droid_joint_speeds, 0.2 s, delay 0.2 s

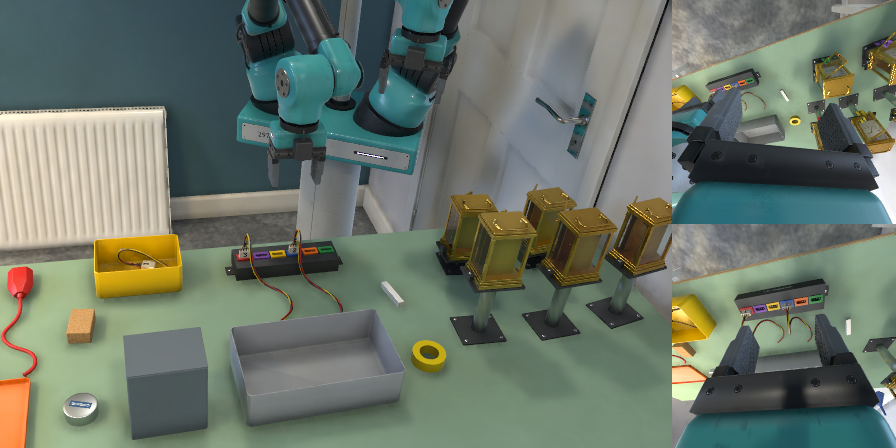R joints -30 50 80 -20 61 13, 673 39 182, 2 0 -100, -46 89 0, 70. L joints -19 16 103 -20 69 27, 540 217 333, 0 0 -100, 0 100 0, 94. Camera 1830 286 895, -82 -11 -57, -20 97 10

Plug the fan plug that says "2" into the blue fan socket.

done
